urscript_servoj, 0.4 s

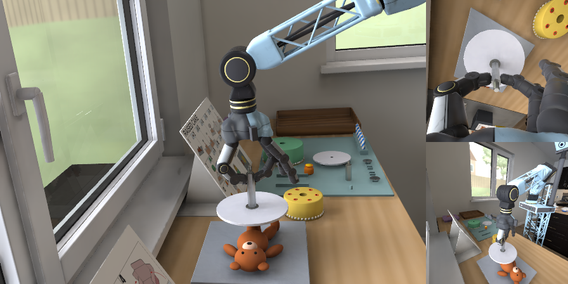R joints -60 62 -39 65 36 68 157, 696 553 965, -3 -3 -100, -71 -70 5, 13, tips 0 -22 158, 30 94 176, 0 15 161, -30 96 176. Torso joints 556. Camera 235 1447 1398, 51 -81 -31, -86 -51 -9
servoj([-1.0482, 1.0756, -0.6805, 1.1336, 0.6352, 1.1799, 2.7429])
rq_move(233)
set_thumb([0.000, -0.022, 0.158])
set_index([0.030, 0.094, 0.176])
set_middle([0.000, 0.015, 0.161])
set_ring([-0.030, 0.096, 0.176])
set_torso([0.556])

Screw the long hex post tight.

servoj([-1.0381, 1.0655, -0.6460, 1.1380, 0.5909, 1.1588, 2.4549])
rq_move(225)
set_thumb([0.000, -0.026, 0.158])
set_index([0.030, 0.100, 0.173])
set_middle([0.000, 0.019, 0.160])
set_ring([-0.030, 0.101, 0.173])
set_torso([0.557])
